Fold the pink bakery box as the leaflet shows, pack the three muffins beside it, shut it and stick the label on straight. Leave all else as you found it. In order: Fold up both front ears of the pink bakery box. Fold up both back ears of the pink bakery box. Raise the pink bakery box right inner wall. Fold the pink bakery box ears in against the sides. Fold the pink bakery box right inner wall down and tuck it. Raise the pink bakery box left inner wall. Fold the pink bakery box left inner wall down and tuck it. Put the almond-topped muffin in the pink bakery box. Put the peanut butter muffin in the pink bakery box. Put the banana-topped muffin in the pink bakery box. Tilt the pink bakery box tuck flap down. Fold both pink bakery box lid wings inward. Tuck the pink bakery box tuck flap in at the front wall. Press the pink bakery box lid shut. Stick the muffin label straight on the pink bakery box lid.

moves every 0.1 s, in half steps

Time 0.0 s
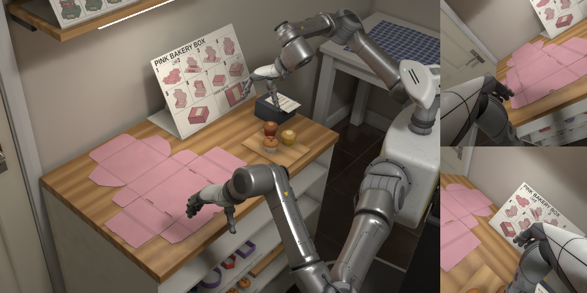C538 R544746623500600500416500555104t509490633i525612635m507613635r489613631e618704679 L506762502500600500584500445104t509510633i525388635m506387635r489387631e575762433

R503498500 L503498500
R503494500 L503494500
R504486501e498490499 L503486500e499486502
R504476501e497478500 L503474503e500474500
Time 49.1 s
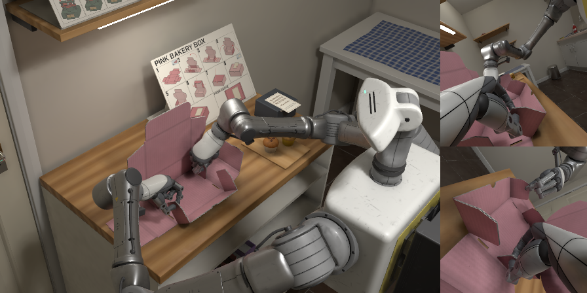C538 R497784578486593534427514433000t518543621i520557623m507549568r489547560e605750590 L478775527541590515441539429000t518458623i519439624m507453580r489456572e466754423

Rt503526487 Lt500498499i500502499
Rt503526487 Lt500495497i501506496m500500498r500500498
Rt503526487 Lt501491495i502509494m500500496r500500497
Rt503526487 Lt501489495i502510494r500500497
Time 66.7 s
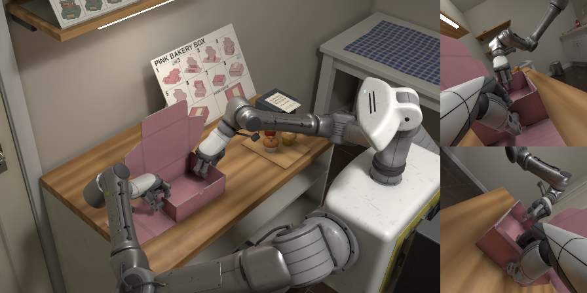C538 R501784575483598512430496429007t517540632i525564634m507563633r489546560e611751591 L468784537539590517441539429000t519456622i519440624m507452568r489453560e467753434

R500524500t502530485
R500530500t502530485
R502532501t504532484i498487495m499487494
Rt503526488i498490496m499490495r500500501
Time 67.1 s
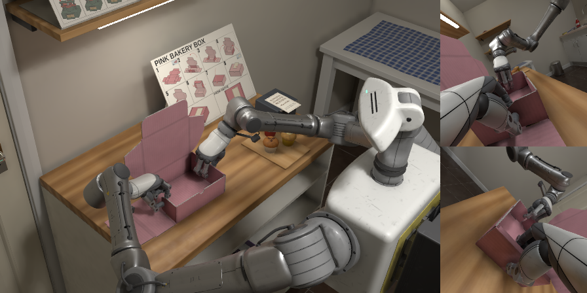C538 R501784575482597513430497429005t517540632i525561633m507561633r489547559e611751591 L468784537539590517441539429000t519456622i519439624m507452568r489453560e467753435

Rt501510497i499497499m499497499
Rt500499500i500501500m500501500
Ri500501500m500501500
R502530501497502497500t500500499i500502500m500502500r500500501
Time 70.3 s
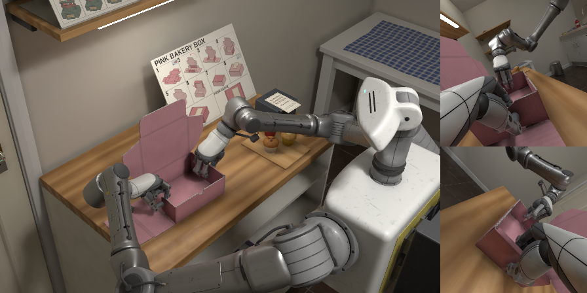C538 R500784574484598514429498430004t517540633i525559633m507559631r488547564e610751591 L468784537539590516441539429000t519456622i519439624m507452568r489453560e466753434

Rt503532484i498489496m499491497r500500498
Rt503533483i498488495m499490496r500500498
R498500496499500502500t504536482i497485494m499487495r500500498
Rt504536482r500500498
Rt504537482m500488495
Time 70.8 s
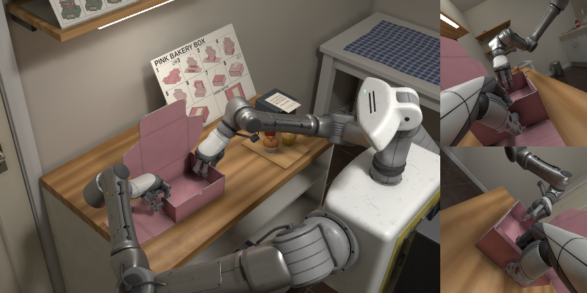C538 R500784574483598513429497430003t517539633i524558633m506558632r488547561e610751591 L468784537539590516441539429000t519456622i519439624m507452568r489453560e466753435

R500500497t504537481
Rt504538481
Rt503537481m498489495
R498502499t503538481
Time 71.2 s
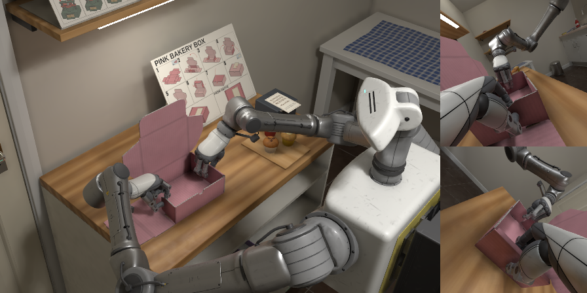C538 R500784574483598513429497430003t517539633i524558633m508558632r489547560e610751591 L468784537539590516441539429000t519456622i519439624m507452568r489453560e466753435

R497506500t503538481
R497512500t503537481
R498522499t503537481
R498534499t503537481i498487495
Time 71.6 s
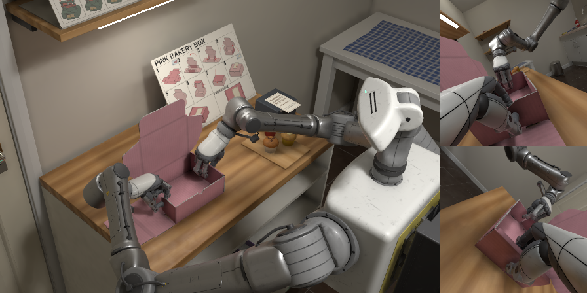C538 R500784574482598513429496430003t517539633i524558633m506558632r489547560e610751591 L468784537539590516441539429000t519456622i519439624m507452568r489453560e466753435

R500540500t505537482i498485494m499488494
R500540500t505537481
Rt503525490i499490496m500492497
Rt501506498i499498499m500498499
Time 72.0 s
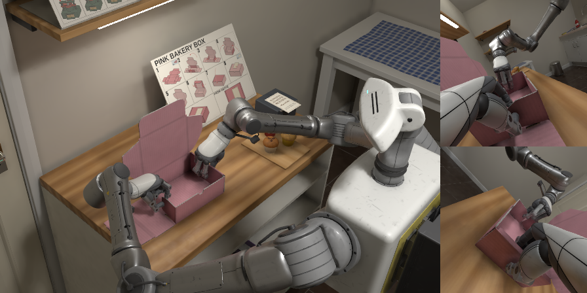C538 R500784574482597513429496430003t517539633i525558634m506558632r488547560e610752590 L468784537539590516441539429000t519456622i519439624m507452568r489453560e467753435

Rt500499500i499501500m500500501
Rm500501501
Rt500502499i500502500m500502500 Lt502492497i502512493
Rt501503499i500502500m500502500r500500502
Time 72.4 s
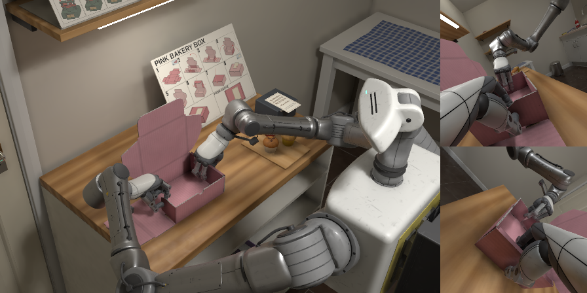C538 R499786573482597514429497430009t516534634i524559634m506559632r488547558e610752590 L468784537539590517441539429000t519457622i519440623m507452568r489453560e467753435

Rt500501499i500504500m500504500r500501503
Rt499496500i500509501m500509502r500499505
Ri501509501m501509502r501500509
Rt499496500i501507501m501508502r501498515
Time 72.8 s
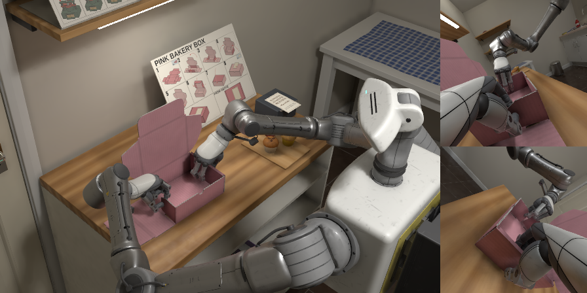C538 R499786573482597514429497429020t515531634i525567634m506567634r488546558e610752590 L468784537539590517441539429000t518457622i519440623m507452568r489453560e467753435

Rt500498500i501504501r501498518
Rr500499518
Rt500501501m500501501r500500517
Rr500502516
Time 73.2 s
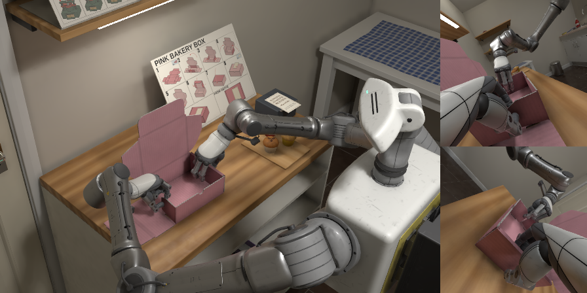C538 R500785574480597514429496430026t515529634i525571635m507571635r490543565e611752590 L468784537539590516441539429000t518457622i519440623m507452568r489453560e467753435

R502530501i500501500r499503517
R500512503
R500498503r499503516
R499488502r499503513
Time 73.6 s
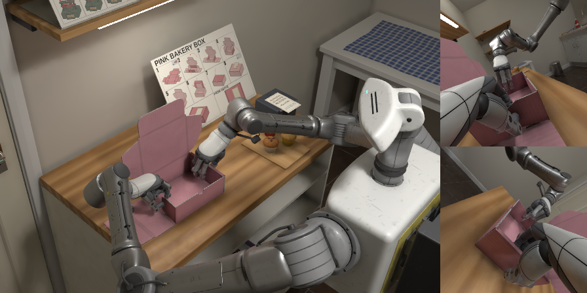C538 R500784574480597514429496430025t515530635i525572635m507571635r489543573e611751591 L468784537539590516441539429000t518457622i519440623m507452568r489453560e467753435

R500486497r500503511
R501490498r500502503
Rr500499494
Rr500498489
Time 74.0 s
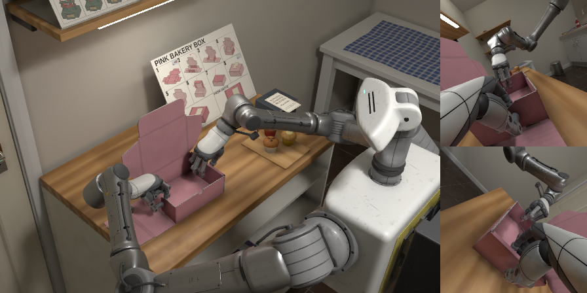C538 R500782574483598513429497430026t515530635i525572635m507571635r489546584e610750591 L468784537539590517441539429000t518457622i519440623m507452568r489453559e466753434

Rr500497491
Rr500499494
hold
hold
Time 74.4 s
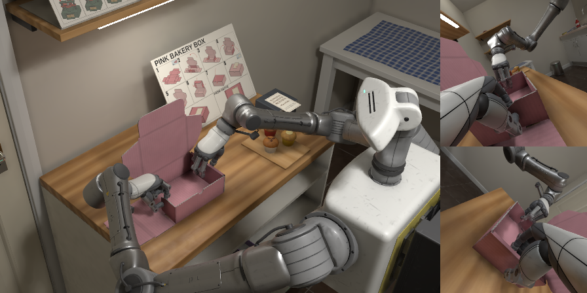C538 R500781574483598513429497430026t515530635i525572635m507571635r489544572e610750591 L468784537539590517441539429000t518457622i519440623m507452568r489453559e466753434

R503500500
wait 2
R503452500
R501410496498500499500t501503500i500499500m500498500
R476424473494502495500t501506500i500496500m500495500
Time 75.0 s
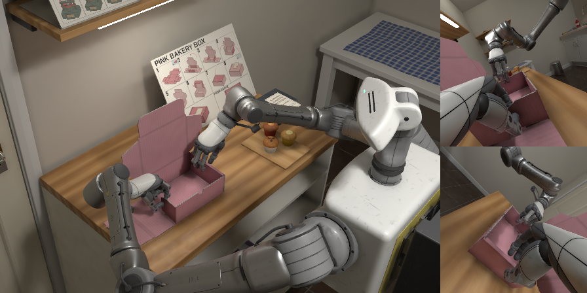C538 R500775574483598513429497430025t515530635i525572635m507571635r489544572e609745594 L468784537539590517441539429000t518457622i519440623m507452568r489453559e466753434

R449468448488502490500t501506500m500495500 Lt501493498i502509495
R440514441486502489500t501506500i500496500m500495500 Lt500498500i500503499
R446550449486502489500t501505500i500496500m500495500 Lt500501500i500499500
R470580470485504490500t501505500i500496500m500495500
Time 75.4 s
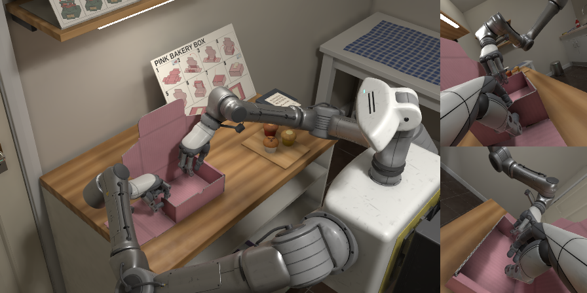C538 R489773562492600503427496432012t516538635i525567635m507565636r489544572e594745589 L468784537539590517441539429000t518457622i519439624m507452568r489453559e466753434

R490594490486504491500t501505500i500495500m500494500 Lt500502500
R502576501t501505500i500495500m500494500 Li500499500
R502546501498500499500t501505500i500495500m500494500 Lt499503500i499497500
R503530500500500500500i500495500 Lt499507500i499493500m500501504r500502503
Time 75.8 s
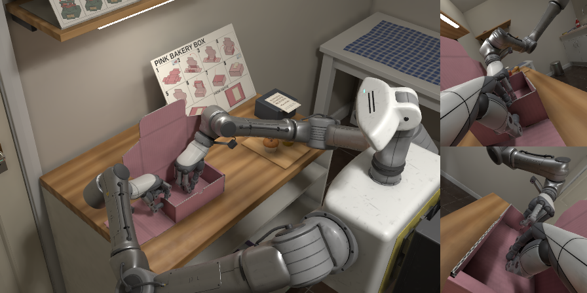C538 R488789561496600496426495433000t517544635i526561635m507557636r489544572e592751584 L468784537539590517441539429000t518459622i519437623m507452568r489453559e467754434

R504526498i500495500 L501494498t499508500m500502507r500502505
R504528498t500504499i500498500m499497499r500500499 L498464496m500502508r500503509
Rt502516494i498493497m499492496r500500497 L490430490t500502500i500499500m500500507
Rt503525489i497489495m498487493 L470418473499500507500t500503500i500497500m499499505r500501506
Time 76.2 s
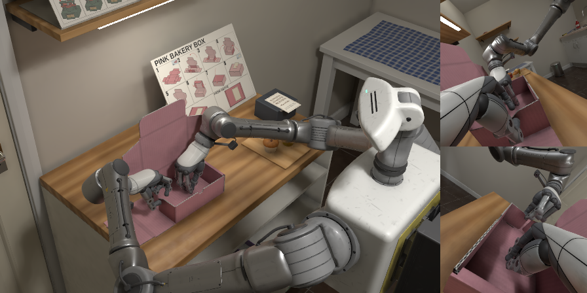C538 R488789561496600497426495433000t518546634i526558636m507555636r489544571e592751584 L468779537540590517441539429008t517467622i518432623m507454575r489457567e465751433

Rt505537480i496483491m498483489r500500497 L447424454499502514500m499499504
R499526494t505538479i496482491m499484490r500500497 L429458435499504517500
Rt504535479m500492494r500500497 L418494423498504519500m500500501r500500501
Rt503528484i494487494m500499500r500500497 L421530420498504519500
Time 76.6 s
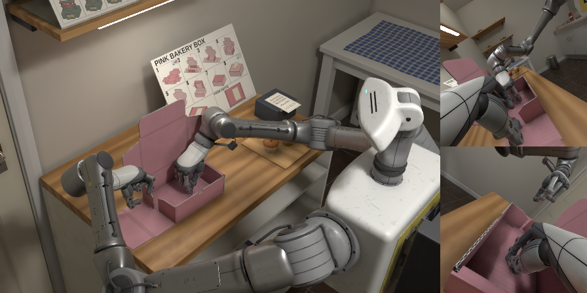C538 R488789561496600496426494433000t519552633i524558635m505539626r489544567e592752584 L453767523528595515435530430012t516469622i518429623m506453580r489457571e460743425

Rt504530482i497482492r500501497 L427554428498504519500e497494462
Rt504533480i498479491m500499500r500501497 L445584447498504519500e504510473
Rt504534480m500498498r500501497 L468598469499504517500e511524486
Rt504534480r500501497 L487568487498502512500
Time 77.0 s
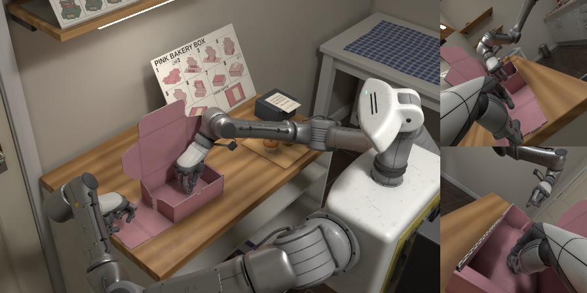C538 R487789561495600496426494433000t519552633i522560635m505540627r489545563e592752584 L441784511516598514430521432012t516469622i518429623m507453580r489457571e461745418

Rt504533480 L497522497
Rt504533480r500501498 L503502500
Rt504533480i498479490r500501499
Rt504533480
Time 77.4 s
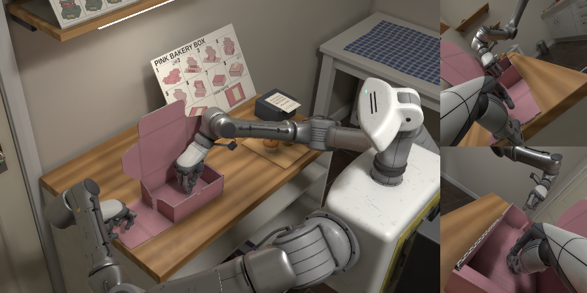C538 R487789561495600495426493433000t519552632i523560636m505539626r489546560e592752584 L440787510513598513429519432012t516469622i518429623m507453580r489457571e462746417

Rt504533480
Rt506528483i497481492m500500501r500501499
Rt504520488i498486494m500503502r500501498 L502500504
Rt503512493i499490497m501506504r500501498 L502500504
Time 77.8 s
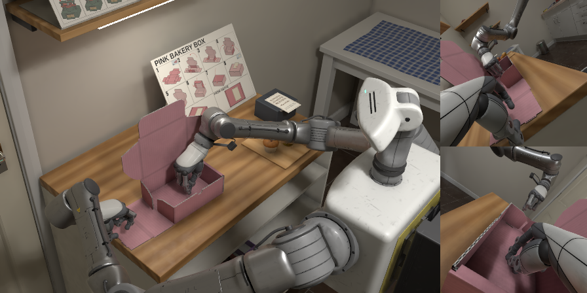C538 R487789561495600495426493433000t519553632i526559635m505541627r489547559e592752584 L440787510513598513429519432012t516469622i518429623m507453580r489457571e462746417

Rt501502497i499495499m501509505r500501498
Rt499494501i500500501m501511507
Ri500501501r500499502
Rr500498504 L503510503
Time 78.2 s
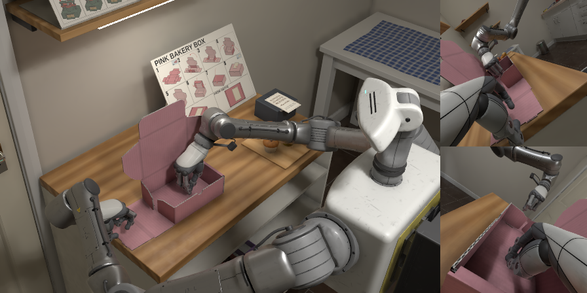C538 R487789560495600495426493433000t518549632i526558635m506546631r489547558e592752584 L440787510513598513429519432012t516469622i518429623m507453580r489457571e462746418

Rt500498500r500498505 L506528505497500500500
Rt500498500r500499504 L508532506496500502500
Ri501502501r500499503 L505520507
Rt500498500 L505508507
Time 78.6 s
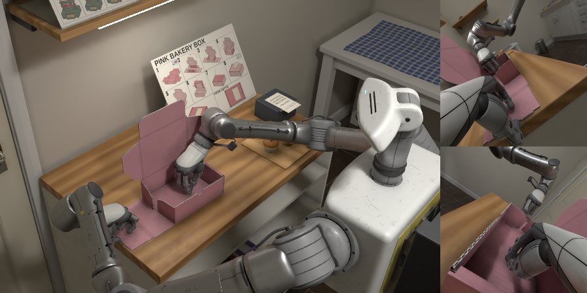C538 R487789561495600495426493433000t518548631i526558636m506547632r489545564e592752584 L441792511513598512429517432012t516469622i518429623m507453580r489457571e463748419

Ri501503501m500507503 L509502508
Rt500498500r500500501 L509500508504500495500t500500501
L506498505510500490500
Rt500498500 L503496503515500484500t501497500
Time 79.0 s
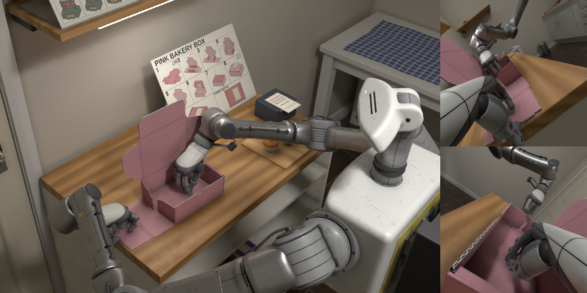C538 R487789560495600496426493433000t518548631i526557635m506549632r489545565e592752584 L442792512517597516430523432016t516473623i518429623m507453580r489457571e463749419

L503490503517500483500t501496500
L502484504514500486500t501494499
L503476505t501493499
L508474506500500500500t501492499
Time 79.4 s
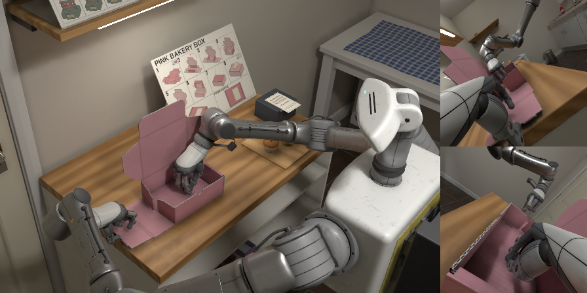C538 R487789560495600495426493433000t518547631i526557635m506552634r489545565e592752584 L442788512524594524432534434017t516474623i518429623m507453580r489457571e464750419

L512472510495500503500t502491498
L514472514493502505500t502490498
L517474517494502508500
Ri501503501 L517480514494500508500t502489498
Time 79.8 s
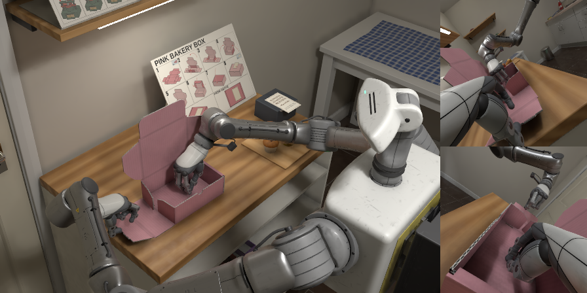C538 R487789560495600496426493433000t518546631i526557635m506553634r489545565e592752584 L443783513520596520431528433016t516474623i518429623m507453580r489457571e462747419

L512490510t502488497
Lt502488497
Rm501500500 Lt502489497
Lt502489498
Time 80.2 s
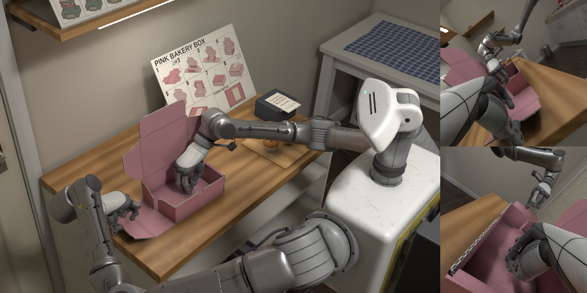C538 R487789560495600496426493433000t518546631i526556635m506553634r489545565e593752584 L444782514518597518431525432013t516470622i518429623m507453580r489457571e462746418

hold
hold
Rt500501500
L511500509504502495500
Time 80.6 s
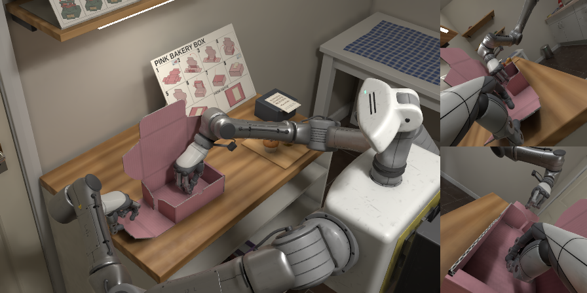C538 R487789560495600496426493433000t518546631i526556635m507553634r489545565e593752584 L444782514518597518431525432012t516469622i518429623m507453580r489457571e462746418

L517494514509502489500
Rt500501500 L523488519510500488500t502491499
L527484524
L530486527t501491500
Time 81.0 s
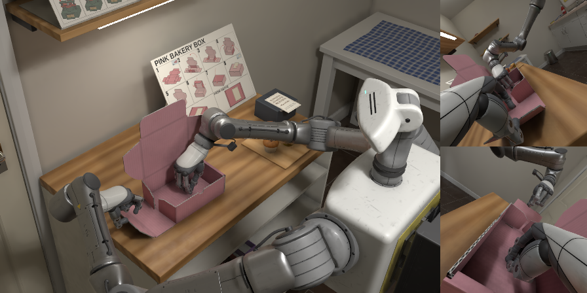C538 R487790560495600496426494433000t518545632i526555634m507552634r489545565e593752584 L447778517523594523432533434010t517467621i518429623m507453580r489457571e462747419

Rt503515495i499498499m499494497 L534490528t501493501
Rt506529487i498490496m498488493r500500499 L534496528t500498502
Rt507535481i496485493m498484490r500501498 L533500526t499502503
Rt507533482r500501497 L528508523t499506503
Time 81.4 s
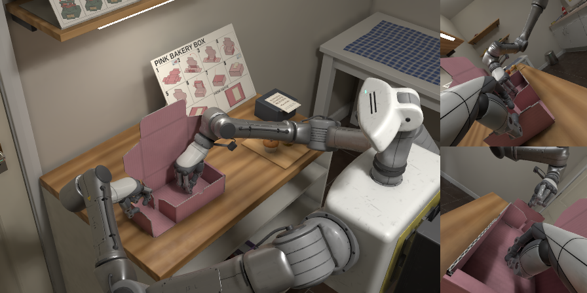C538 R487789561495600496426493433000t519552631i527556634m507547631r489545564e592752584 L453775523524594523432533434001t518458619i518429623m507453580r489457571e462747422

Rt507532482m497487492r500501497 L519516515t498508504
Rt506529483m499495496r500501497 L508522506497500503500t499502503i500503500
Rm500499499 L500524500490500510500t499503503i500504500
Rt506527484 L498520499485500516500t499505502i500504500e492484507
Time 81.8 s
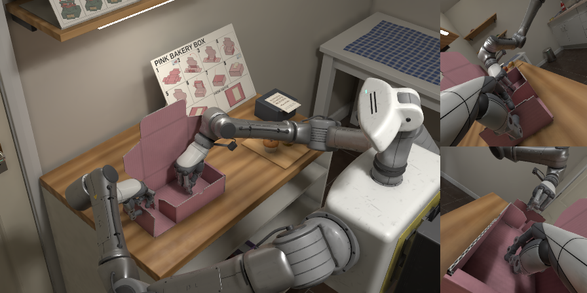C538 R487789561495600496426493433000t520556630i529557635m505540626r489546561e593752584 L454778524521596520431529433003t518461622i518431623m507453580r489457571e463748423

Rt504520489i494487495m500501501r500501498 L498508499485500519500i500505500e488476508
Rt502511494i495492497m500504503r500501498 L498508499485500519500t500502500
Rt501503497i497496499m501507505r500501498 L496510499483500517500i501505500
Rt499495501i498500501m501510506r500501498 L497508500487500513500t500494499i501505498m500500499r500500499
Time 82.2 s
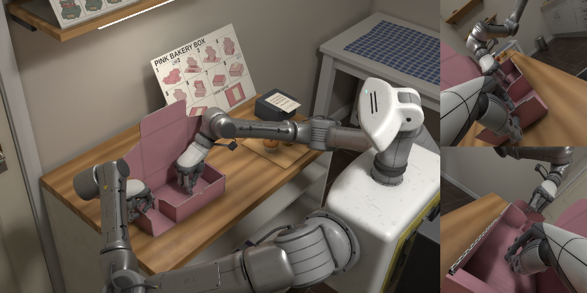C538 R487789561495600495426493433000t520554630i528557635m506544630r489547558e593752584 L453781523507600506429509431003t517464622i519436624m507453580r489457571e461744425

Rt499492502i499502502m501510506r500501500 L500504500494500508500t501485495i502512493m500500497r500500497
Rt499493501i500503502r500499503 Lt502478491i503517489m500500496
Rr500498505 L502500501500500500500t501483493i502511493m500500497r500500497
Rt499496500r500498505 Lt502482493i502512495m500500497r500500497
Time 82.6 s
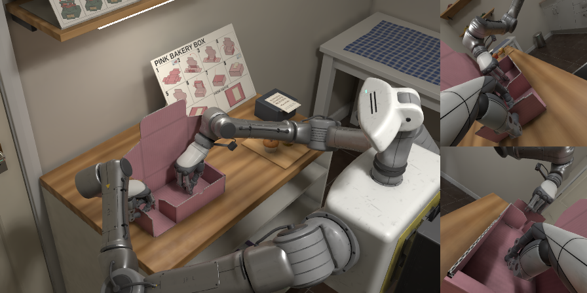C538 R487789560495600495426493433000t519549630i527556636m506548632r489546562e592752584 L452781522505600505429507430000t518458621i521443619m507453576r489457568e460743425

Rt499496500 Lt503476489i502518490m500500497r500500497
Ri502505502r500499502 L505490507497500503500t503476489m500500497r500499497
L511472512492500507500t503474487i504519488m500500497r500499497
Ri502506502 L517456517488502511500t503474486m500500497r500499497
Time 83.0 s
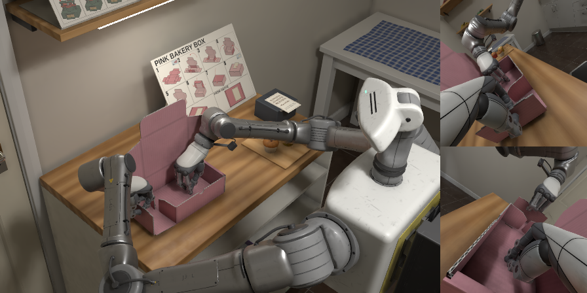C538 R487789561495600495426493433000t518547630i527555636m506548632r489545565e592752584 L453777523501600501429501430000t518457622i520443621m507453572r489456564e460741426

Rt499497501r500500501 L524448525486502514500t503474486m500500497r500499497
L532448531485500516500t503474486i504520487m500499497
L539450537486500514500t503474486r500499498
Rm500506503 L546458542490502510500t503474486r500498499
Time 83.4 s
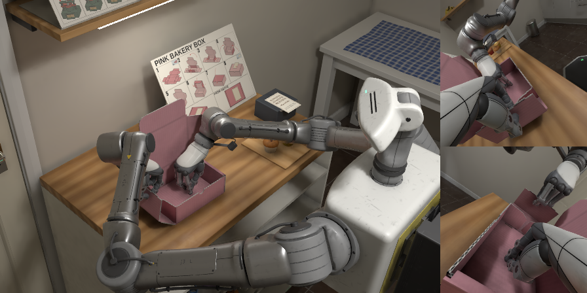C538 R487789561495600495426493433000t518547630i527556636m506548632r489545565e592752584 L459767529490599490429485431000t518458622i520444621m507452568r489455561e457734435

L547468546495502506500t503474486m500499499
L539480537497500503500t503473486
Rt500498500m500503501 L524490522t503473485
L500500500505502494500t501486494i502511494
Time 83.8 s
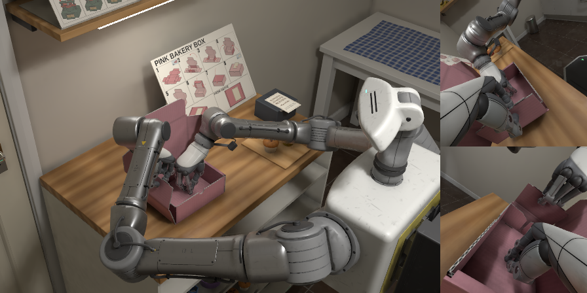C538 R487789561495600495426493433000t518545630i527556636m506554635r489545565e592752584 L465763535487598488430482431000t518458622i520443621m507451567r489453560e458731443

Rt501505498i501502500m500497498 L475506477514502486500t500501500i500501500
Rt504521491i499494496m499490494 L462512464519500480500i500499500
Rt507532483i497487492m498484490r500500498 L459516462520500478500t500501500
Rt505524488i497491495m500489494r500501497 L464516465518500481500i500499500
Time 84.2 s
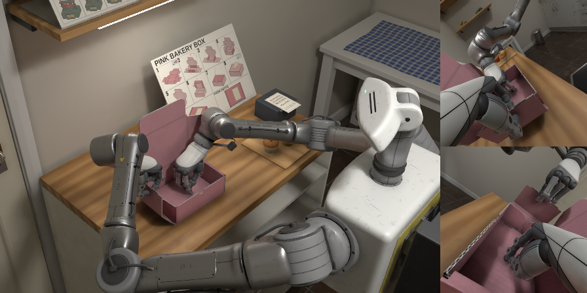C538 R487789561495600495426493433000t520557627i530554634m505542628r489545564e592752584 L458766528501600501428501430000t518460623i520442622m507451567r489453560e458735433

Rt502511495i497496498m500499500 L470514470514500483500t500501500i500499500
Rt500499500i497501502m501507505r500501497 L476490475510500488500t499505499i499495500m500501501
Rt498491503i499504503m501509506r500501497 L483454483t498509500i498490501m500501506r500502505
Rt498489503i500505503m501509505 L471440482504500501500i498490502m500502508r500501506
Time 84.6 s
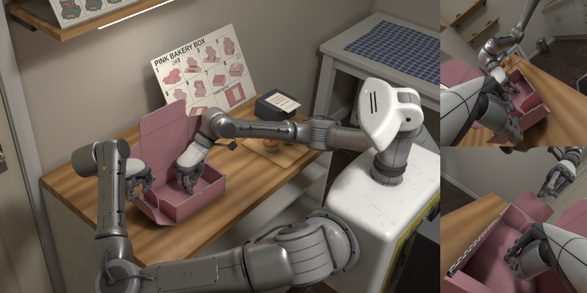C538 R487789561495600495426493433000t519553628i528556636m506546631r489546561e593752584 L454762524508599508429511430003t517464622i519437622m507452569r489454561e458736426

Rt498491502i501506502r500500501 L449452471509500505500t499505500i499493501m500502508r500501506
Rr500499503 L432476457515498507500m500500506r500501505
Rt499495501r500499504 L429504448516498508500i500498500m500499504r500502504
Rr500499503 L432526445516498508500m500500502r500501504
